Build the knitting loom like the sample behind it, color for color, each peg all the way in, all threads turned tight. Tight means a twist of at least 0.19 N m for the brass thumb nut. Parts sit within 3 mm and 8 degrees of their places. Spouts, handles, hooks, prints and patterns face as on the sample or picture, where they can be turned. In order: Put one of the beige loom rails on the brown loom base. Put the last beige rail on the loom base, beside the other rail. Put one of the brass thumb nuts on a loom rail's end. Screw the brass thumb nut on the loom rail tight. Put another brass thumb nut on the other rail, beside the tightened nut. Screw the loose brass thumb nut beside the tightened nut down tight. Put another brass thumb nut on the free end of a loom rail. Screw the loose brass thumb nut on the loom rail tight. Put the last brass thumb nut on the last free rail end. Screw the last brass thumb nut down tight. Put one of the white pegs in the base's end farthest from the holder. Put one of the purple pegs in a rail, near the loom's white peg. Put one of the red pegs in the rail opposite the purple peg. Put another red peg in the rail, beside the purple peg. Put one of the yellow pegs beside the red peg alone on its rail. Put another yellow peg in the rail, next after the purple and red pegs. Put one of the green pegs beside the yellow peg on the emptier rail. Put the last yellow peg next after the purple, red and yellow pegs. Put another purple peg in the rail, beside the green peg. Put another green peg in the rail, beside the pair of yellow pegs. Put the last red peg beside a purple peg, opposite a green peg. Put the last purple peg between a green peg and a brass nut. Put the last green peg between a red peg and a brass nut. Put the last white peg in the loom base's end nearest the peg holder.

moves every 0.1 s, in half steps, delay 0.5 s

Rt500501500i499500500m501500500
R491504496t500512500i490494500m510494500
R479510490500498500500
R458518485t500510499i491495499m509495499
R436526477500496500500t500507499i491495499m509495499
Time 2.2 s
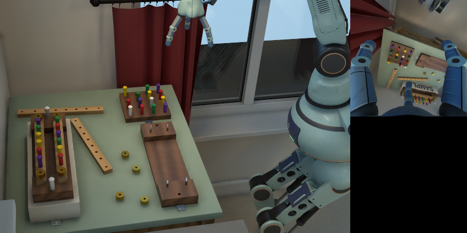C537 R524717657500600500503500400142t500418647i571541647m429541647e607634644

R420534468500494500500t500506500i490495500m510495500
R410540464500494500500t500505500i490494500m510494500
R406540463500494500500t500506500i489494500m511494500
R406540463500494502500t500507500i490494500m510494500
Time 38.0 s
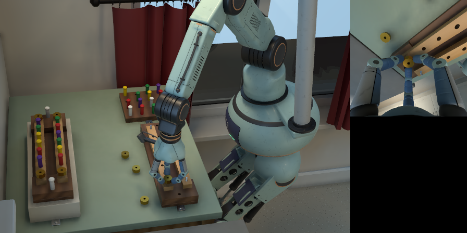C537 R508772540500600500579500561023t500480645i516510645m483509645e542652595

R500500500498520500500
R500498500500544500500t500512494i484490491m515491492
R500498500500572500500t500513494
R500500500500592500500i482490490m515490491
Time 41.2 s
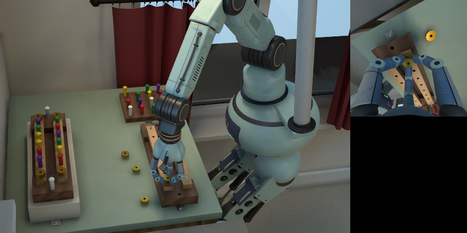C537 R508773540500600500431500573019t500482645i515508645m485508645e542652595

R500498498500534500500t500497500i503502500m498502500
R500500498500508500500t500495500i504502500m496502500
R500500500500480500500t500493500i506504500m493502500
R500498500500456500500t500495501m493503501
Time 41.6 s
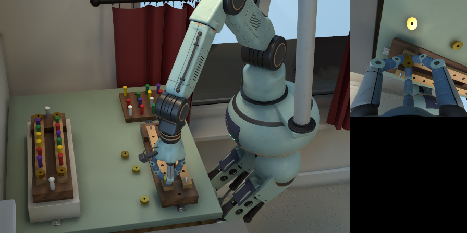C537 R508773540500600499501501600019t500482645i515508645m485508645e542652595

R500498500500428500500m496502501
R500500500500408500500
R500500500500398500500
R500500500500396500500
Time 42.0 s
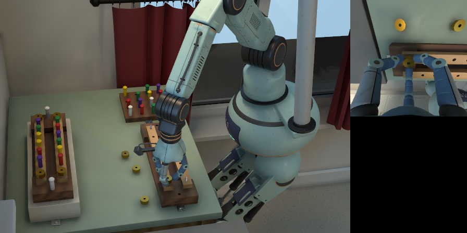C537 R508773540500600499529501596026t500479646i518510646m483511645e542652595

R500498500500396500500t500499500
R500498500500398500500
R500500500500396500500
R500500500500396500500
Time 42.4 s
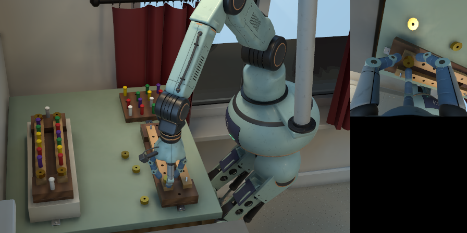C537 R508772540500600499480501598037t500474647i523513646m477513646e542652595

R500500500500398500500
R500500500500396500500
R500500500500394500500
R500500500500396500500
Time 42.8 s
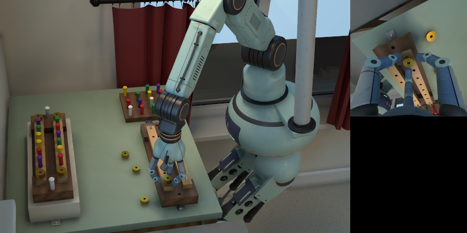C537 R508772540500600500418500557038t500473647i523513646m477513646e542652595

R500500500500396500500
R500500500500398500500
R500500500500396500500
R500500500500396500500
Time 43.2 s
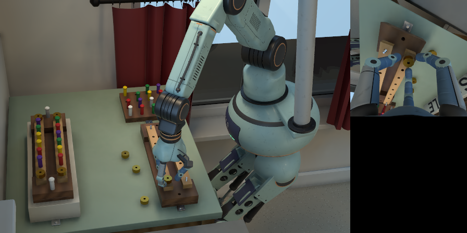C537 R508772540500600500400500492038t500473647i523513646m477513646e542652595

R500500500500396500500
R500500500500398500500
R500500500500398502500
R500502500500396502500
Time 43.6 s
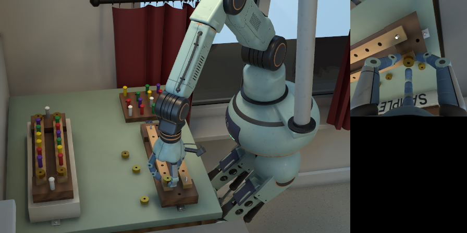C537 R508772540500600500442500419038t500473647i523513646m477513646e542652595

R500502500500394500500
R500500500500396500500
R500500500500396500500
R500500500500396500500
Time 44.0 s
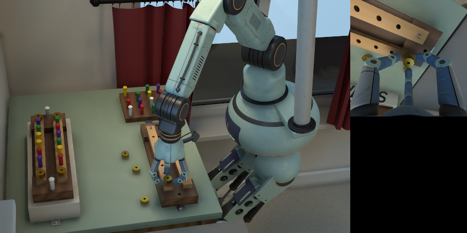C537 R508772540500600500506500400038t500473647i523513646m477513646e542652595

R500502500500398500500
R500502500500396500500t500506500i496498500m505497500
R500500500500398500500t500503500i499499500m502499500
R500500500500400502500t500508497i491495497m510495496
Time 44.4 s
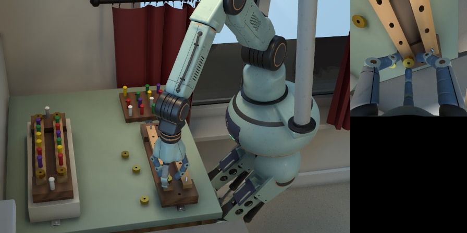C537 R508772540500600499580500441038t500473647i523513646m477513646e542652595

R500500500500416502500t500505500i497498500m504498500
R500500500500438500500i498499501
R500500500500466500500i503502502m496502502
R500500500500488500500t500504498i494496497m506496497
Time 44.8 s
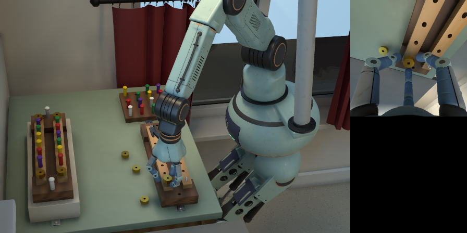C537 R508773540500600500599500514036t500474647i523513646m478513646e542652595

Rt500511493i484491491m515491491
Rt500517490i478487486m522487486
R500500500500504500500t500513493i484491491m517491490
R502498500500522500500t500512494i485492492
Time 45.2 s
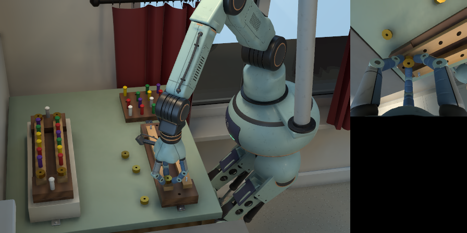C537 R508773540499600500575501566024t500480646i518510645m483510645e542652595

R502498500500544500500
R500498500500572500500t500510496i487495494m512492493
R500498500500592500500t500509496i487496494
R500498500500600500500t500510495i485495493m513491493
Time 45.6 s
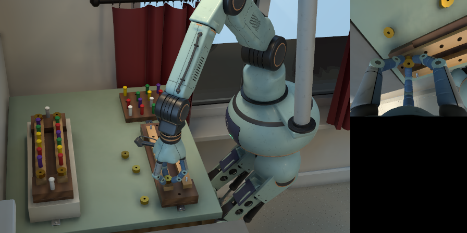C537 R508773540500600500569500573019t500482645i516508644m485509645e542652595

R500500500498604500500t500513494i483494491m515489491
R500500500498604500500t500514492i481492489m517488489
R500498500500602500500t500515492i480492489m518488488
R500498500500604498500
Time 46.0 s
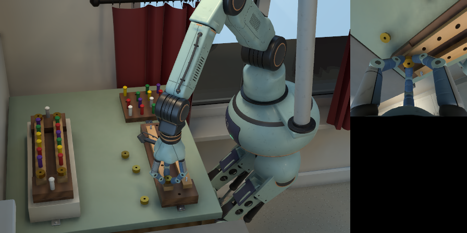C537 R508773540500600500584500555019t500482645i516507645m486509645e542652595

R500498500500606498500m519488488
R500498500500604500500
R500498498500604500500
R500498500500604500500
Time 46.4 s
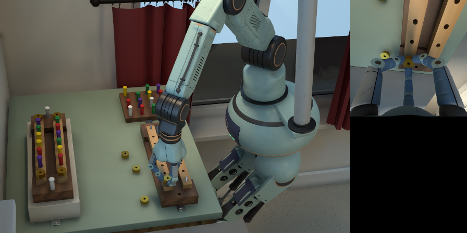C537 R508773540499600499596500474019t500482645i516508644m485509645e542652595

R500498500500604500500
R500498500500604500500
R500498500500604498500
R500498500500604498500
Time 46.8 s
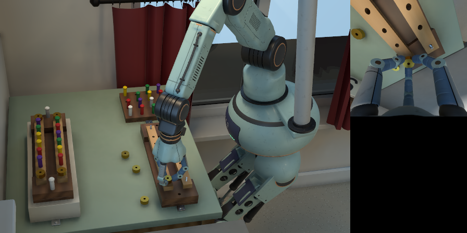C537 R508773540500600499558500419019t500483645i516508644m485509645e542652595

R500498500500604500500
R500498500500604500500m518487488
R500498500500602500500
R500498500500604500500
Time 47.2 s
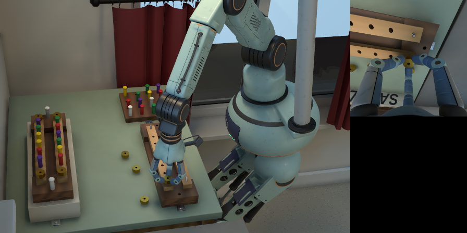C537 R508773540499600500476499403019t500483645i516508644m485509645e542652595

R500498500500604500500
R500498500500602500500
R500498500500604500500
R500498500498604500500
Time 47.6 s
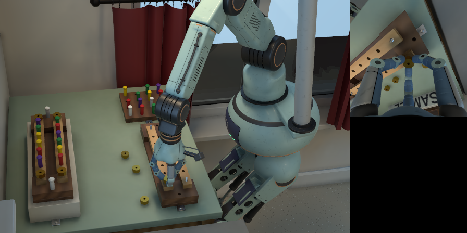C537 R508773540500600500420500440019t500483645i515508644m485509645e542652595

R500498500498604500500
R500498500500606500500
R500498500500604500500
R500498500500604500500
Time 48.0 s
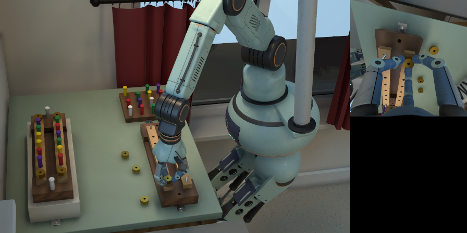C537 R508773540500600500403500522019t500483645i515508644m485508645e542652595

R500498500500600500500t500511495i485494493m515490492
R502498500500586500500t500504499i495498498m505496498
R502498500500564500500t500499500i501500500m499500500
R500500500500532500500t500497500i502501500m497501500
